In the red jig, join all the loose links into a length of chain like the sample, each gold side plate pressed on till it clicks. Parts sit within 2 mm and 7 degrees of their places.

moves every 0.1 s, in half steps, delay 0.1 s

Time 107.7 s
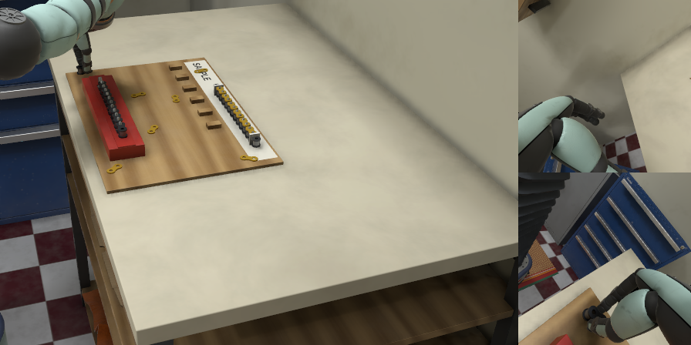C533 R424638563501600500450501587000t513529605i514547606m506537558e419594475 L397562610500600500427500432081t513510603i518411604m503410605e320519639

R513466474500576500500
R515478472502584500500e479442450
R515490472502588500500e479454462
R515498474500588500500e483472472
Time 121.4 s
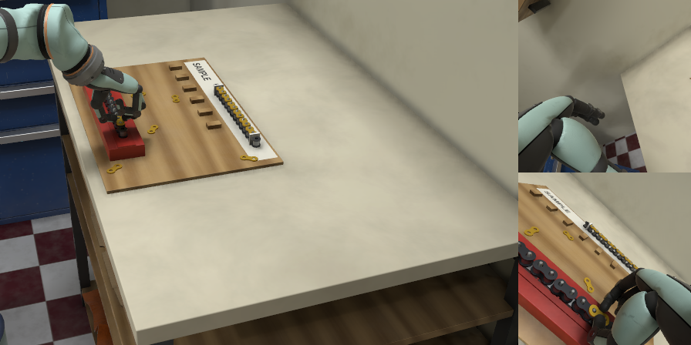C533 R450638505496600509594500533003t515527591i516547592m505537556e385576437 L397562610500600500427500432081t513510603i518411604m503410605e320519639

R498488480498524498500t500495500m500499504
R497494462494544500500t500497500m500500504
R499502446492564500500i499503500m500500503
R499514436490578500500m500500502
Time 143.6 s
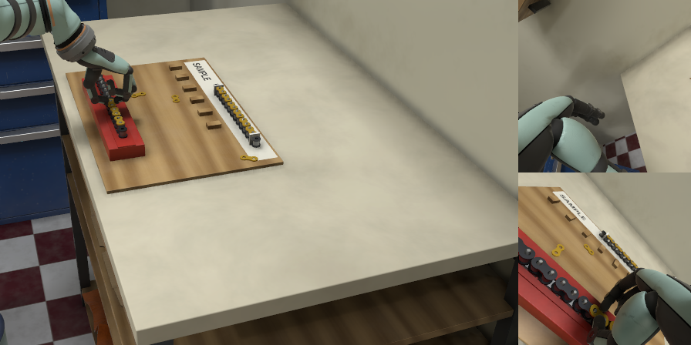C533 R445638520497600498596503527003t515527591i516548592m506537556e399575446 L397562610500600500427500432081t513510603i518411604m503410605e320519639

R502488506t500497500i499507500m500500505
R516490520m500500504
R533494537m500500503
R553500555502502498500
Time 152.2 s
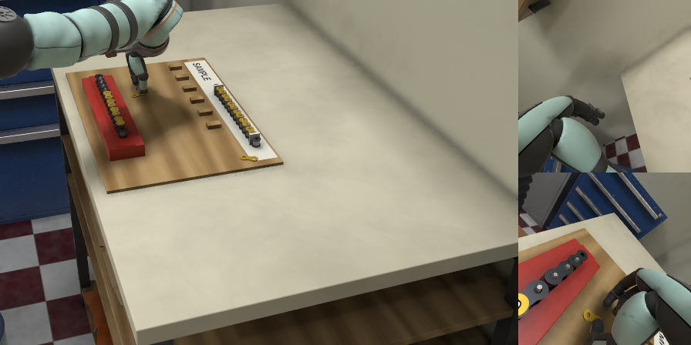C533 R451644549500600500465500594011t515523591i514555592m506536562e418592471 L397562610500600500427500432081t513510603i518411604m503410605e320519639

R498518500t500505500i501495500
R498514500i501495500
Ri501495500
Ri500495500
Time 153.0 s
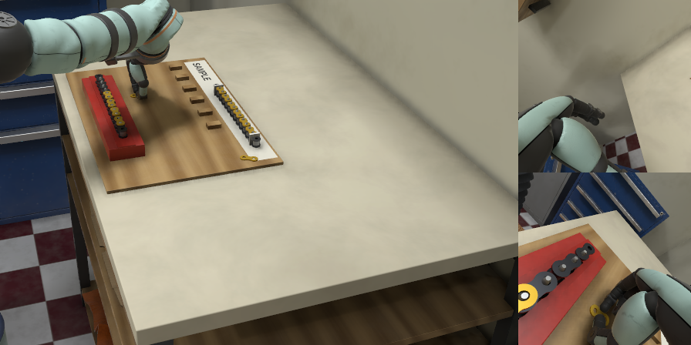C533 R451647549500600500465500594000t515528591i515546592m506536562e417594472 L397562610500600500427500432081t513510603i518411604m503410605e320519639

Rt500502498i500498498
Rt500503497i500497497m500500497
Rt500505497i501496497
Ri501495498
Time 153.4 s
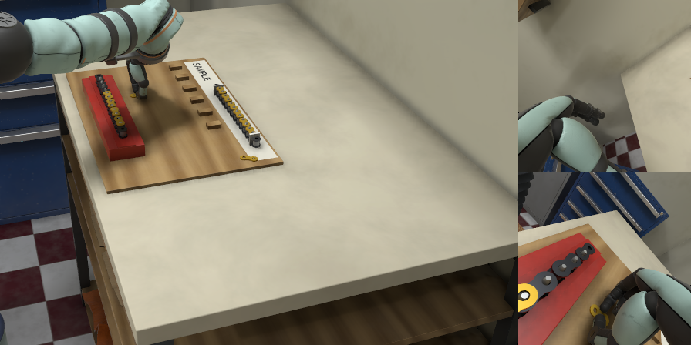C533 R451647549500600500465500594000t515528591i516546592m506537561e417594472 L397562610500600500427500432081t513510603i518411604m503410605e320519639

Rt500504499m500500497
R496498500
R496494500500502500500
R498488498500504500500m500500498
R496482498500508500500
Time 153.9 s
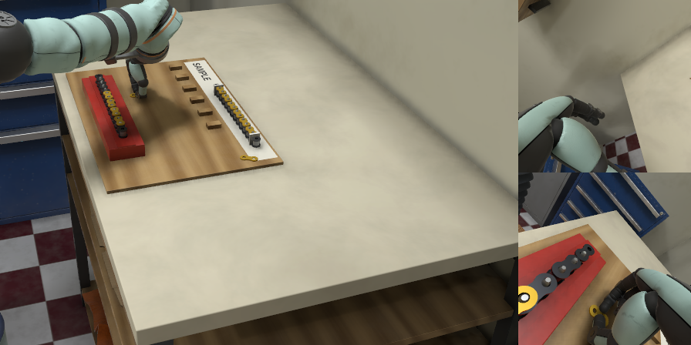C533 R451647549500600500465500594000t515528591i516546592m506537557e417593471 L397562610500600500427500432081t513510603i518411604m503410605e320519639

R494474496500512500500
R492470494500514500500
R492468494500520500500
R492470494500524500500
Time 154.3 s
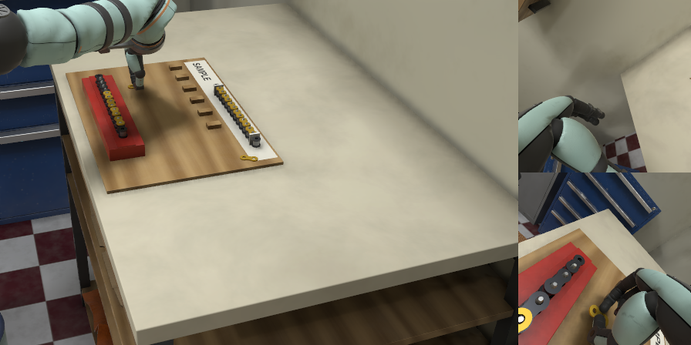C533 R450641548500600500473500596000t515528591i516545592m506537556e417589468 L397562610500600500427500432081t513510603i518411604m503410605e320519639

R492476492500526500500
R490482492500526500500
R490488492500526500500
R490494492500526500500
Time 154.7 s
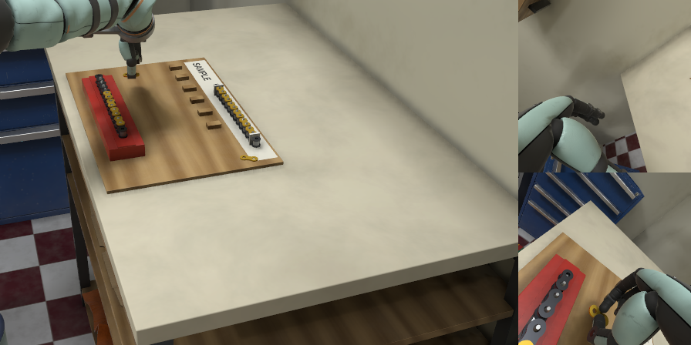C533 R449636546500600500493500600000t515528591i516545592m506537556e415581463 L397562610500600500427500432081t513510603i518411604m503410605e320519639

R490498492500526500500
R490500492500526500500
R490500490500528500500
R492500490500528500500
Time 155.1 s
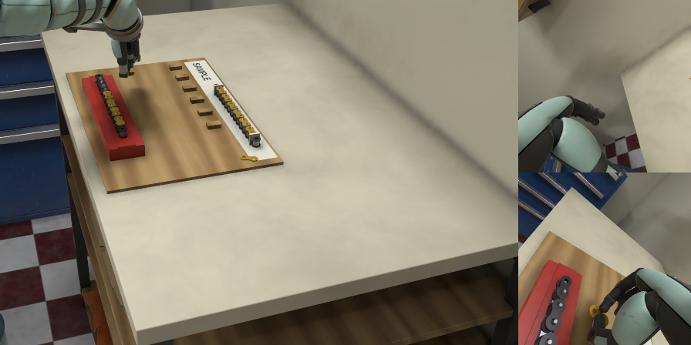C533 R447635545500600500513500599000t515528591i516545592m506537556e413574459 L397562610500600500427500432081t513510603i518411604m503410605e320519639

R492500492500526500500
R490502492500526500500
R490502492500528500500
R490500492500528500500
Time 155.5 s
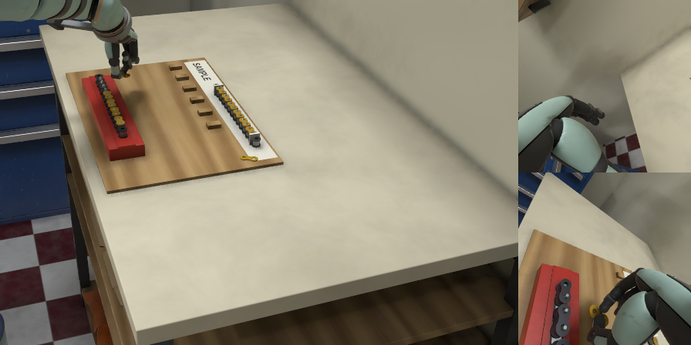C533 R446635543500600499533500594000t515528591i516545592m506537556e411567458 L397562610500600500427500432081t513510603i518411604m503410605e320519639

R490500492500526500500
R490500492500526500500
R490500492500528500500
R492500492500528500500
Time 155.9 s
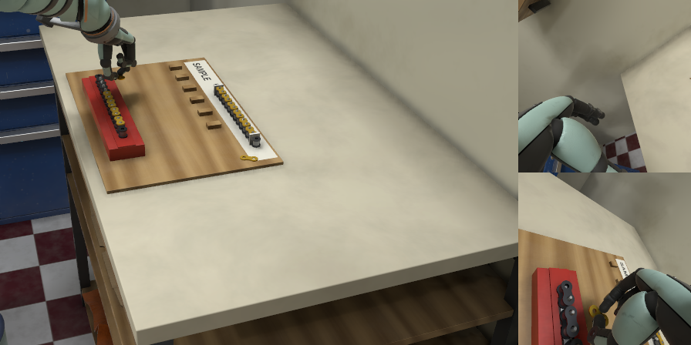C533 R444635541500600500552500585000t515528591i516545592m506537556e410563457 L397562610500600500427500432081t513510603i518411604m503410605e320519639

R490502492500528500500
R490500490500528500500
R492500490500526500500
R490500492500526498500
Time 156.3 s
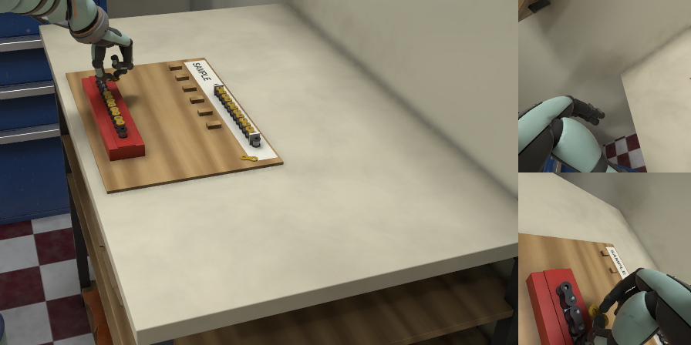C533 R443635539500600500569500572000t515528591i516545592m506537556e409563456 L397562610500600500427500432081t513510603i518411604m503410605e320519639

R490500492500528498500
R490500492500528500500
R490502492498526500500
R492502492498524500500
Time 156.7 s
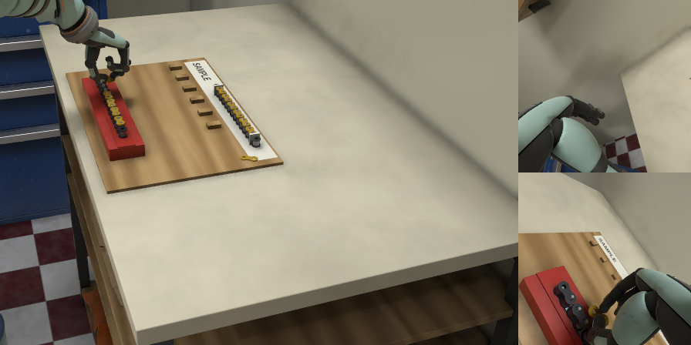C533 R441635537500600500583500556000t515528591i516545592m506537556e409566455 L397562610500600500427500432081t513510603i518411604m503410605e320519639

R492500492500522500500
R492500494500520500500
R492502496500516500500
R494502496500512500500
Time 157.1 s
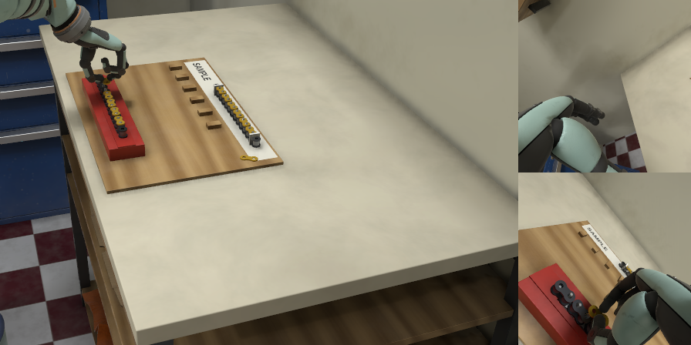C533 R440635536500600500591500541000t515528591i516545592m506537556e409569455 L397562610500600500427500432081t513510603i518411604m503410605e320519639

R496500498500508500500
R496502498
R498504500
R498504500
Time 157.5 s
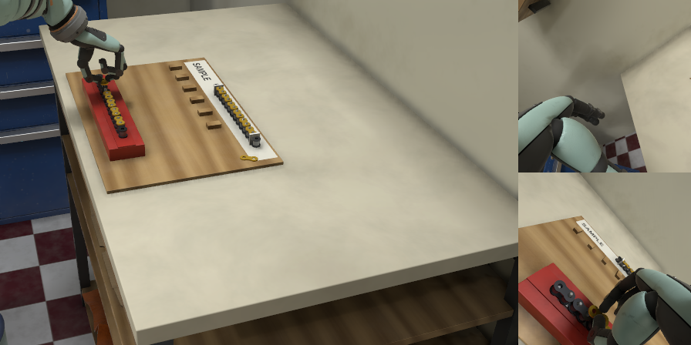C533 R439635535500600500594500535000t515528591i516545592m506537556e409570455 L397562610500600500427500432081t513510603i518411604m503410605e320519639

hold
hold
hold
R498504500504502508500
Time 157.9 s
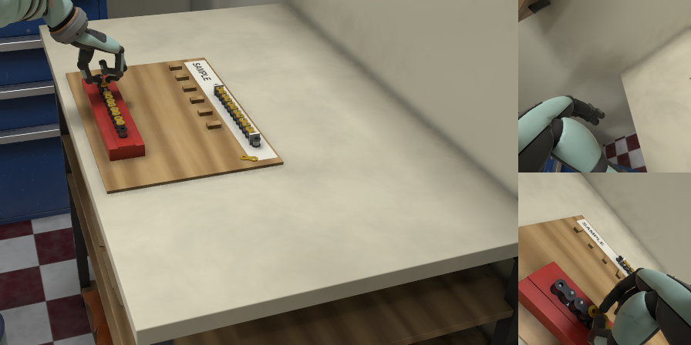C533 R439635535500600500594500535000t515528591i516545592m506537556e409571455 L397562610500600500427500432081t513510603i518411604m503410605e320519639

R500506500508502516500t501505497i501497498
R500508500
R498510500
R498508500
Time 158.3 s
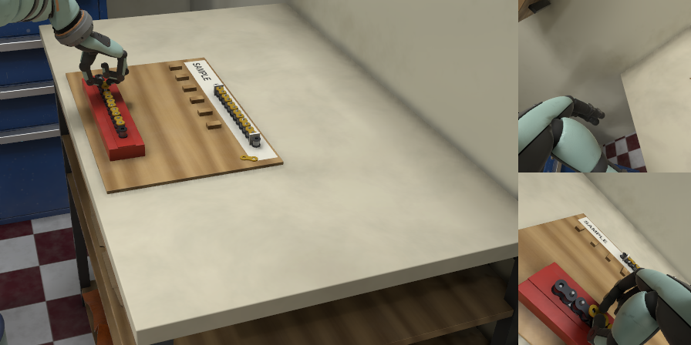C533 R439637535492600504594506534000t515528591i516546592m506537556e409570455 L397562610500600500427500432081t513510603i518411604m503410605e320519639

R498506500
R496504500
hold
hold
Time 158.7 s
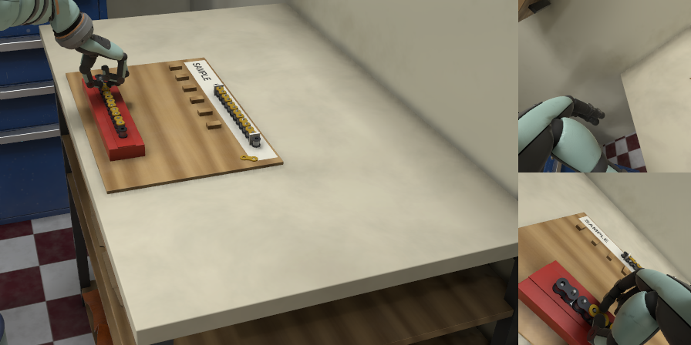C533 R439638535493600504594506534000t515528591i516546592m506537556e409571455 L397562610500600500427500432081t513510603i518411604m503410605e320519639

Rt500504498i500497499
R498500500t500501500i500499500
Rt500499500i500501500
Rt500498500i500502500
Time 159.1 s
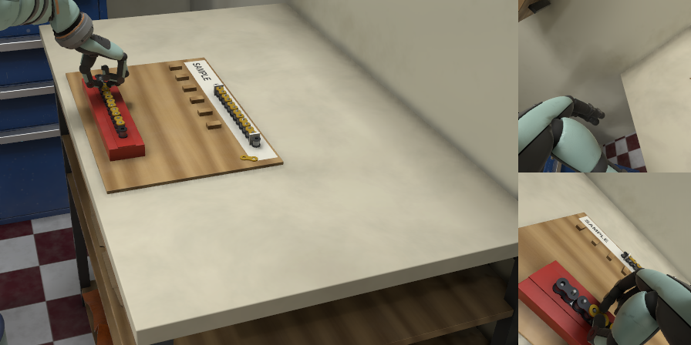C533 R439638535493600504594506535000t515528591i516546592m506537556e409571455 L397562610500600500427500432081t513510603i518411604m503410605e320519639

Rt500497500i500503500
R498498500t500498500i500504500m500500502
R504492496500502500500t499494500i498509500m500500504
R514488490500504500500t499489500i498513500m499500505
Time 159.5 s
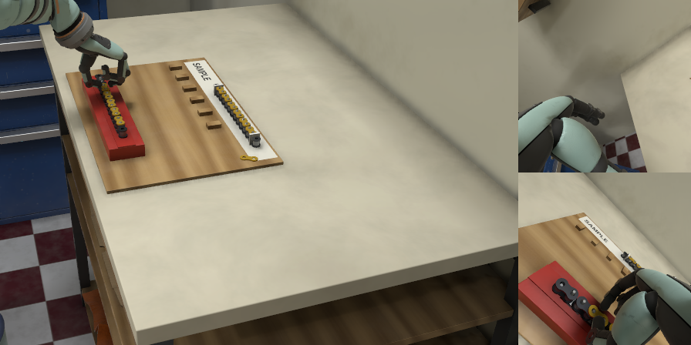C533 R440637535493600504594506534005t515526591i516549592m506537557e409571455 L397562610500600500427500432081t513510603i518411604m503410605e320519639

R537490475500510498500i498513500
R561494459500516498500m500500503
R583496444498520496500
R601500434496524496500m500500501
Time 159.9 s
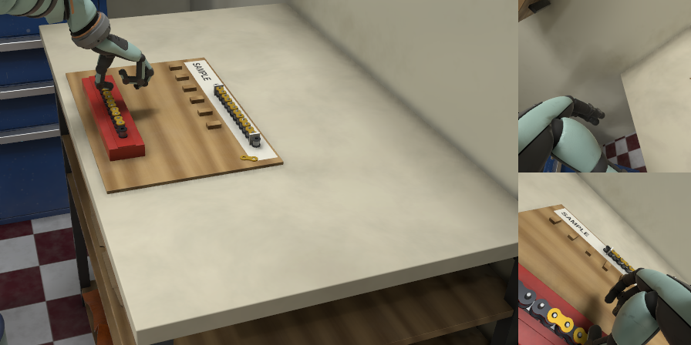C533 R450635528493600504596505526022t514516591i514563592m505536562e408564454 L397562610500600500427500432081t513510603i518411604m503410605e320519639

R608500429496528496500
R608500428498528494500
R608502428496528494500
R608506428496528494500
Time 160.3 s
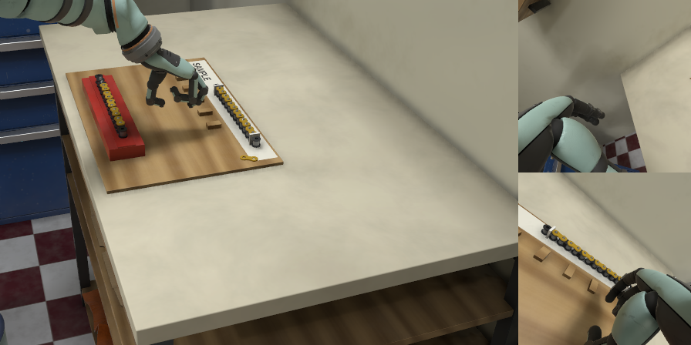C533 R475635512496600503600503506022t514515591i514563592m505536562e409564455 L397562610500600500427500432081t513510603i518411604m503410605e320519639

R604516432496526494500
R595528436496524496500
R573534452496520496500
R549534469496514496500
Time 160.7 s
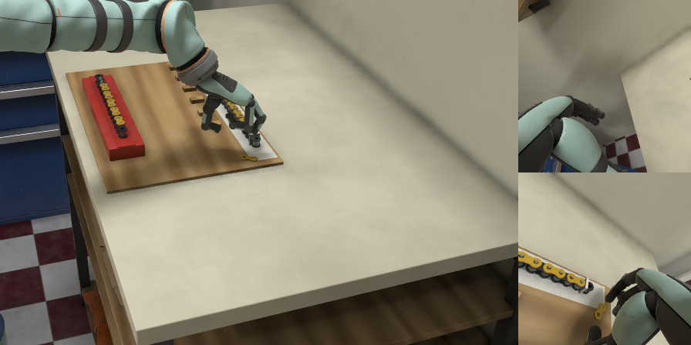C533 R497639498498600502599502487022t514515591i514563592m505536562e413577459 L397562610500600500427500432081t513510603i518411604m503410605e320519639

R526524483
R506514496
R498508500
hold
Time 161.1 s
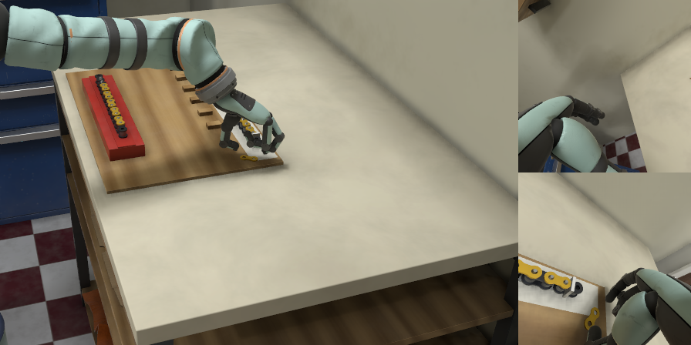C533 R502644494499600500598501482022t514515591i514563592m505536562e415584464 L397562610500600500427500432081t513510603i518411604m503410605e320519639

hold
hold
hold
R498508500500502500500
R498516500t500503500i500497500
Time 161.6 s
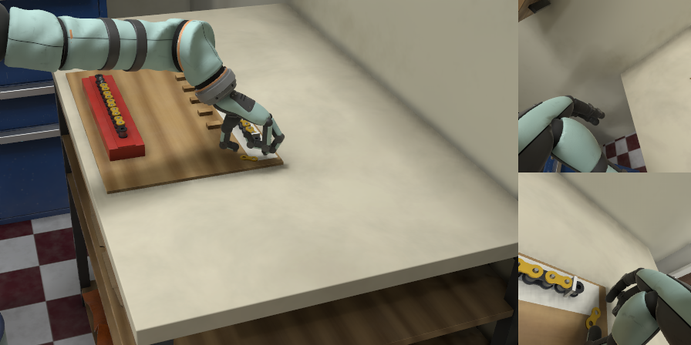C533 R502644494500600500598500482022t514515591i514563592m505536562e415584464 L397562610500600500427500432081t513510603i518411604m503410605e320519639

R498516500t500506500i500495500
R498512500i500495500
R498506502500500498500i500495500
Ri500496500
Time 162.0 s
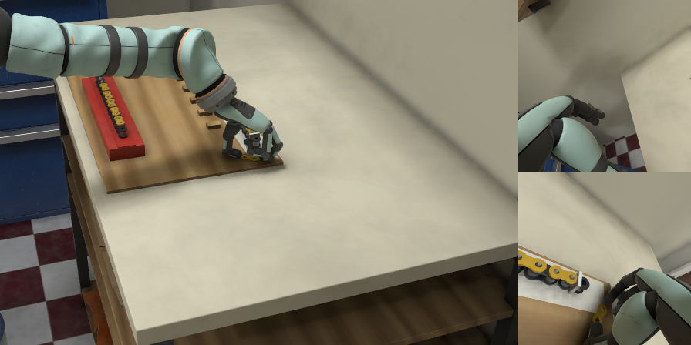C533 R502647494500600500598500482015t514520591i514559592m505536562e415587465 L397562610500600500427500432081t513510603i518411604m503410605e320519639

R496502500t500498499i500498499
Rt500499499i500498499m500500498
R492502502t500500499i500497499m500500497
R486500506
